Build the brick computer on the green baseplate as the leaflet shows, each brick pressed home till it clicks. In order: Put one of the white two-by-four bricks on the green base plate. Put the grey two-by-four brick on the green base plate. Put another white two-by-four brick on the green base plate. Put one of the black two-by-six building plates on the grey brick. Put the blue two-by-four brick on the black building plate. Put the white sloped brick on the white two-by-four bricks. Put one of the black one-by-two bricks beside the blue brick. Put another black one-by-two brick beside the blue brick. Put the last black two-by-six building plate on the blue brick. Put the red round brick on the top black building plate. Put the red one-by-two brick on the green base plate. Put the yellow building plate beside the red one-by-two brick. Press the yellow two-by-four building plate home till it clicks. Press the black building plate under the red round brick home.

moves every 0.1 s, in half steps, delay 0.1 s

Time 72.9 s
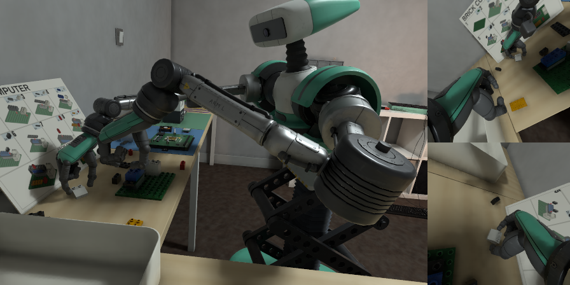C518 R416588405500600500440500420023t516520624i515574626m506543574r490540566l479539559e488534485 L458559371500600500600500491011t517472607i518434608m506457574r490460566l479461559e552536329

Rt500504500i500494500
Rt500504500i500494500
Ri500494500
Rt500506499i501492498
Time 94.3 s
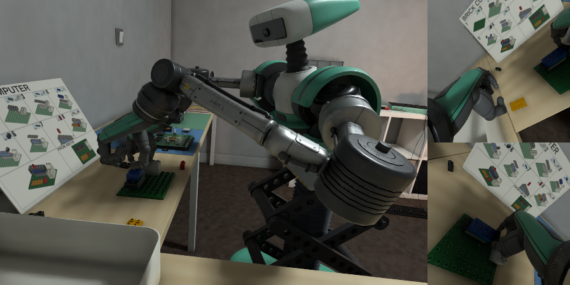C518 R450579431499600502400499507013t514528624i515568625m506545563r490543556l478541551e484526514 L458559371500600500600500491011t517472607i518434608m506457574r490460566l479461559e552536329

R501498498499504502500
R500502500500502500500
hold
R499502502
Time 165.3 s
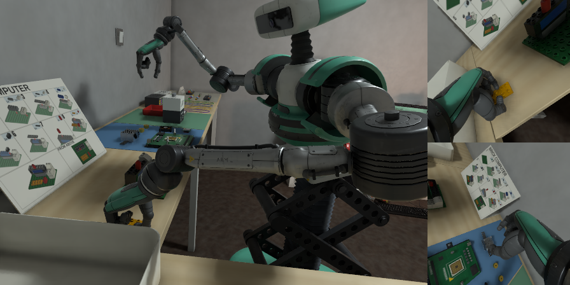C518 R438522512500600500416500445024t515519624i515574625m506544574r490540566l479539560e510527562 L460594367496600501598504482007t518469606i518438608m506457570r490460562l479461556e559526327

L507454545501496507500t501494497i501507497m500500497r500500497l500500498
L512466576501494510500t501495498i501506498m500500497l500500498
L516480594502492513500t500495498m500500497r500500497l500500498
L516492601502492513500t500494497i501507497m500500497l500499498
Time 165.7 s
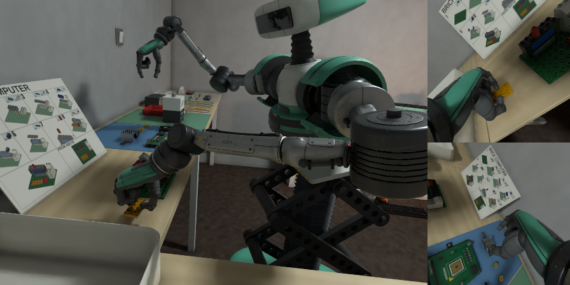C518 R438522512500600500416500445024t515519624i515574625m506544574r490540566l479539560e510527562 L461586379490599501598510486007t518469607i518438608m506457566r491460559l479460553e559526327

L516496601502492513500t500493496m500499498r499499498e452514516
L516498601504492514500t500492496i501508496e443516523
L516500597504492514500t501491496i502509495m500499499l500499499
L515504591503494511500i502510495m500499499r500499499
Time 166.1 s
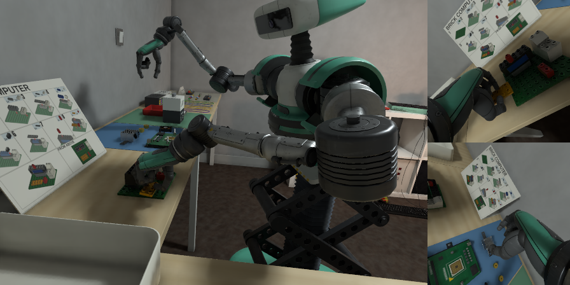C518 R438522512500600500416500445024t515519624i515574625m506544574r490540566l479539560e510527562 L464585401480598502598520492007t518469607i518438608m506456564r490459557l479459552e550529330

L510512568502496508500t501490496i502511495
L507520541502496505500r500498499
L505518516
hold
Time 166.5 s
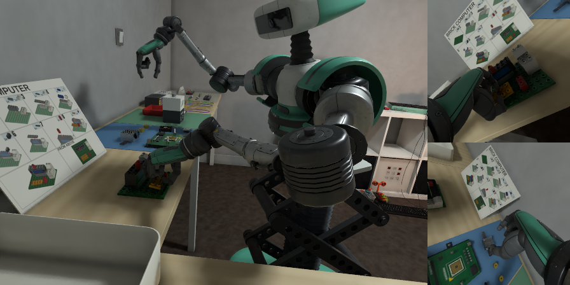C518 R438522512500600500416500445024t515519624i515574625m506544574r490540566l479539560e510527562 L465588414475597502597525495008t518469607i518438609m506455563r490458556l478458551e540535336

L500500500
hold
L500500500
L497502501497506498500
L497506501496510495500
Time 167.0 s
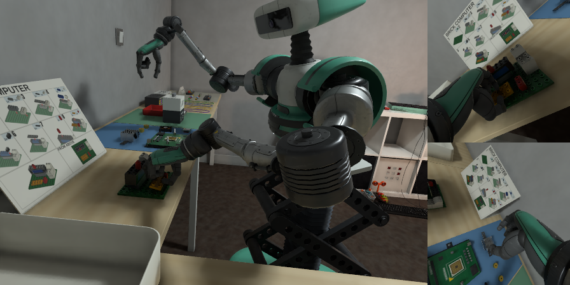C518 R438522512500600500416500445024t515519624i515574625m506544574r490540566l479539560e510527562 L465589414475597501597525495008t518469607i518438609m506455563r490457556l478458551e539536336

L497506501498508496500
L500506500
L500506500
hold
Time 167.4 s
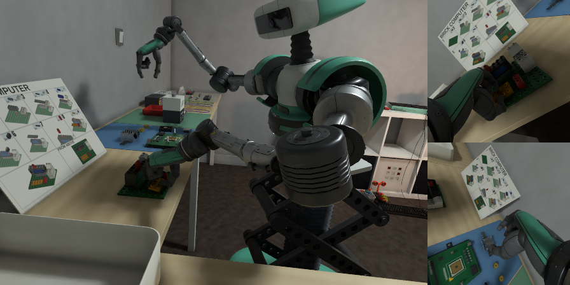C518 R438522512500600500416500445024t515519624i515574625m506544574r490540566l479539560e510527562 L465590414477597501597523490008t518469607i518438609m506455563r490457556l478458551e539535336

L502502501
hold
L500500500
hold
Lt500491496i502508496
Lt500497499i501503499
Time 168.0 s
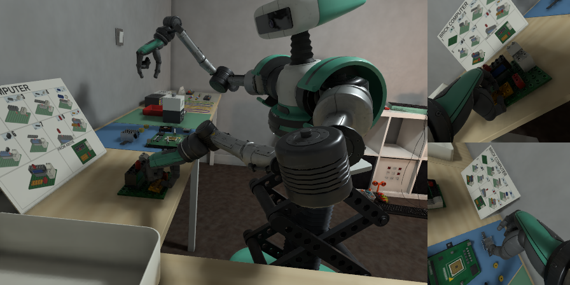C518 R438522512500600500416500445024t515519624i515574625m506544574r490540566l479539560e510527562 L465591414477597501597523490008t518469607i518438609m506455563r490457556l478458551e539536337

Lt500501500i500499500
hold
Lt500503500i499498500
Li499496500m500501502r500501501l500501501
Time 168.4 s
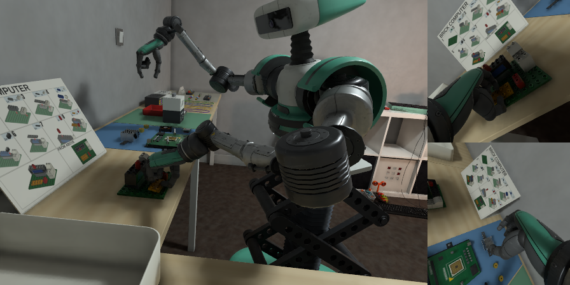C518 R438522512500600500416500445024t515519624i515574625m506544574r490540566l479539560e510527562 L465591414477597501597523490009t518470607i518438609m506455563r490457556l478458551e539536337

Lt500501499i500497499m500501505r500501502
Li500499499m500500506r500502506l500502505
L500498500m500500506r500501504
L500482500t500499500m500500506r500502504
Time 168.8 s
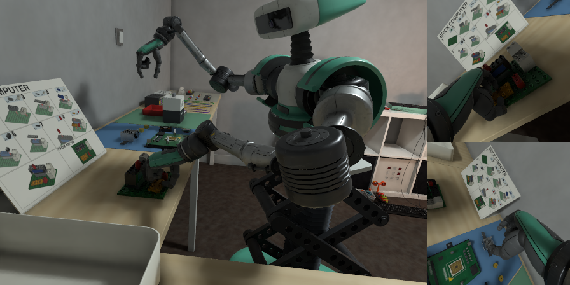C518 R438522512500600500416500445024t515519624i515574625m506544574r490540566l479539560e510527562 L464591414477597501597523490012t518472606i518435608m506456567r490459558l478460553e539536337

L500462500500500496500m500501505r500502503l501501503e495476497
L501442498498500487500r500501503e488462500
L498428499496500479500l501501502e482454504
L500424500498502476500m500500501r500500502l500500502
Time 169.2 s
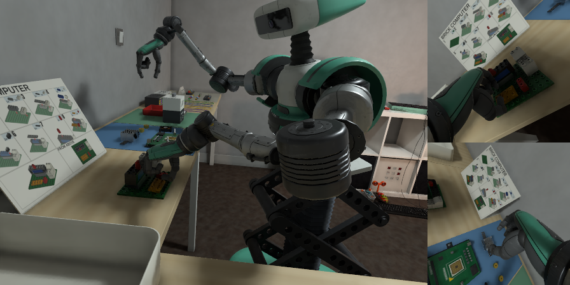C518 R438522512500600500416500445024t515519624i515574625m506544574r490540566l479539560e510527562 L465584414481598501598519490010t518471606i517435608m506457573r490461563l479461557e538531336

L504430500498502476500r500500502
L513450498497500480500r500499501
L520472497498500487500r500499501
L515490497
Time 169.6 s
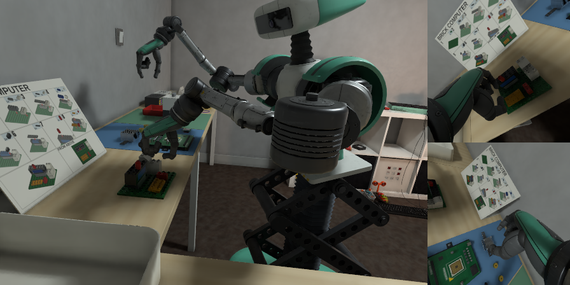C518 R438522512500600500416500445024t515519624i515574625m506544574r490540566l479539560e510527562 L466570414497600500599503490010t518471606i517435608m506457574r490461566l478462559e535523337

L505496498501500498500
hold
hold
hold
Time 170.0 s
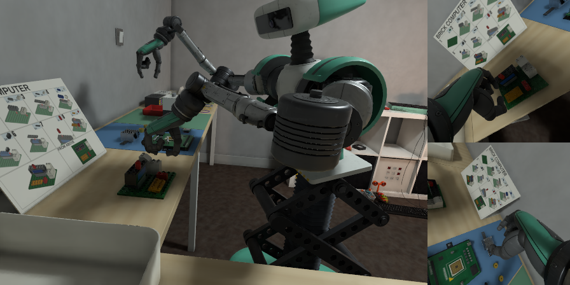C518 R438522512500600500416500445024t515519624i515574625m506544574r490540566l479539560e510527562 L468568413500600500599500490010t518471606i517435608m506457574r490460566l478461559e535523337

L502500501t510495502i499492505m500501504r500500501
Lt532480501i499469510m498492529r500501513l500499503
Lt544462491i501441501m497451551r496477546l498494526
Lt537448477i508436487m497406533r493427549l488461544
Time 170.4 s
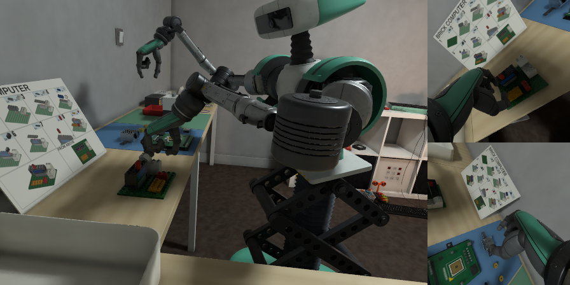C518 R438522512500600500416500445024t515519624i515574625m506544574r490540566l479539560e510527562 L468568414500600500599500490010t539461610i516415617m506455593r490461575l479461562e535523337

Lt512445467i508455480m499405501r492397515l478427527
Lt492459473i508480485m502441481r496419486l481427501
Lt492479482i504493493m502483490l493456486
Lt495497498i500504505m501501501r500492493l499488492
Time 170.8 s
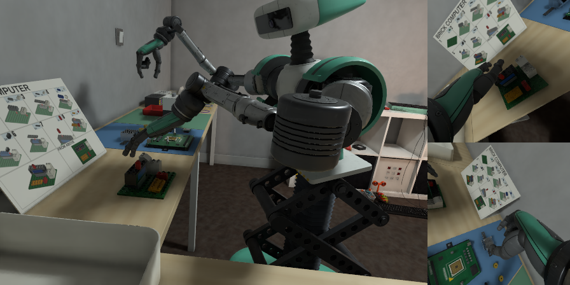C518 R438522512500600500416500445024t515519624i515574625m506544574r490540566l479539560e510527562 L468568414500600500599500490028t562400576i525358599m504354609r482361603l458388595e535523337

Lt498513509i492534525m499537516r501519513l501503502
Lt490528516i491568530m500583502r504566518l506533514
Lt478539511i494582518m502592468r507596487l516569498
Lt466545497i498557504m503561451r506577453l518569469
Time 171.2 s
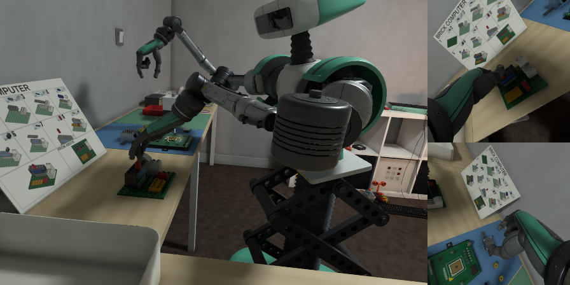C518 R438522512500600500416500445024t515519624i515574625m506544574r490540566l479539560e510527562 L468568414500600500599500490000t553416587i517405627m504417622r485403620l462403602e535523337

Lt474531494i500528497m502521463r504536450l509543460
Lt484516495i500508498l505511470
Lt495505499i500502500m500500495r500500492l503501492
L497502501t497504498i501505499l501500495
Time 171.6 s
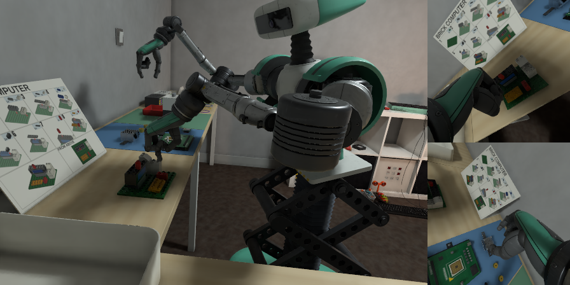C518 R438522512500600500416500445024t515519624i515574625m506544574r490540566l479539560e510527562 L468568414500600500599500490000t523452582i516448626m506457576r490460568l477462563e535523337

L486514504t498503498
L475530507i501503499
L476550505i500501500
L484566505
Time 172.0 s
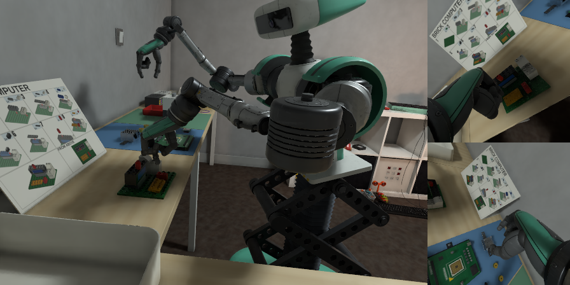C518 R438522512500600500416500445024t515519624i515574625m506544574r490540566l479539560e510527562 L465573414500600500599500490000t521456580i517451625m506456574r490460566l478462560e534524338

L492562502i500501500e494520506
L497546501
L500526500
L502516501
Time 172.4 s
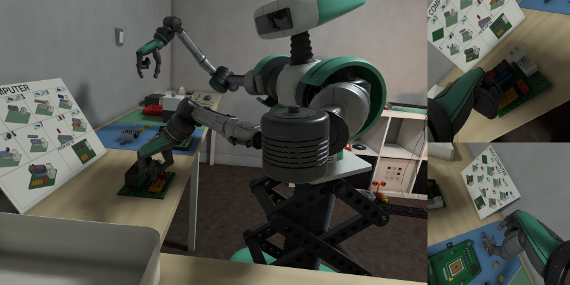C518 R438522512500600500416500445024t515519624i515574625m506544574r490540566l479539560e510527562 L463585415500600500599500490000t521456580i517452625m506456574r490460566l478462560e532529340

L502514501
L500518500
L502528501
L503534499
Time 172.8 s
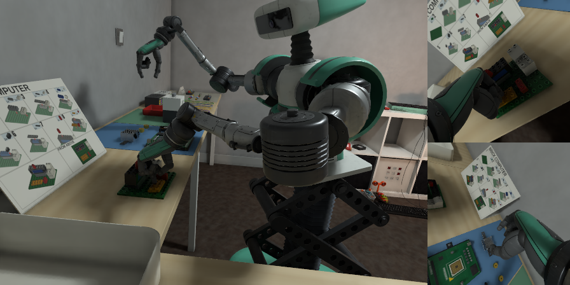C518 R438522512500600500416500445024t515519624i515574625m506544574r490540566l479539560e510527562 L463587415499600500599501490000t521456580i517453624m506456574r490460566l478462560e532530340

L504534500m500500501
Li499497501
L505518498
L507504499
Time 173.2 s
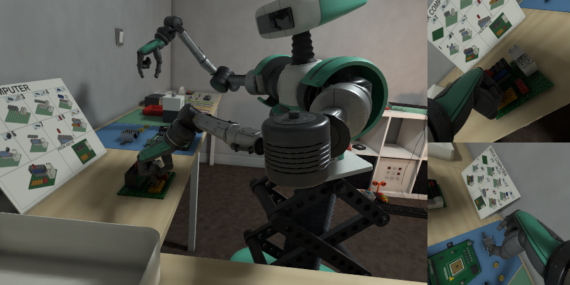C518 R438522512500600500416500445024t515519624i515574625m506544574r490540566l479539560e510527562 L462587415497600500599503490000t521456580i518454624m506457574r490460566l478462560e532531340

L505500498i499496501m500499501
hold
hold
Li499497501m500500499
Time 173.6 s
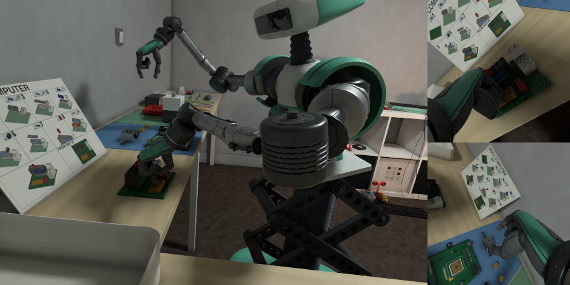C518 R438522512500600500416500445024t515519624i515574625m506544574r490540566l479539560e510527562 L463587415500600500599500490000t521456580i517452624m506456575r490460566l478462560e532531340

Li499496501
L505492498i499497501
L511486497
L513490498i500499500
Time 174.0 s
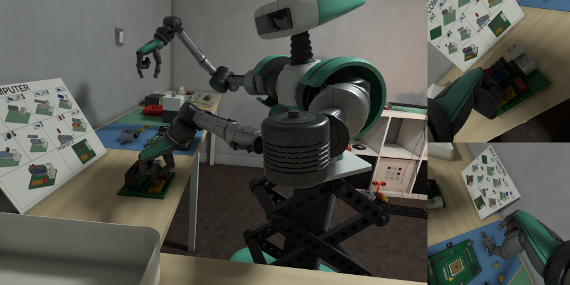C518 R438522512500600500416500445024t515519624i515574625m506544574r490540566l479539560e510527562 L464586414500600500599500490000t521456580i517451625m506456574r490460566l478462560e533530340

L513502498i500502499
L508508498
L503510499i500502500
L502514501
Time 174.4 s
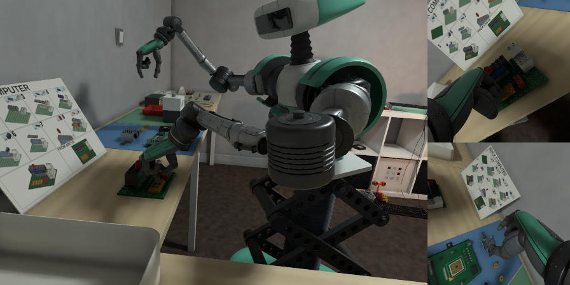C518 R438522512500600500416500445024t515519624i515574625m506544574r490540566l479539560e510527562 L466586414500600500599500490000t521456580i517452624m506456574r490460566l478462560e534530339

L502520501i500498501
L502524501i500499500e499502502
L502530501i500499501
L503528499
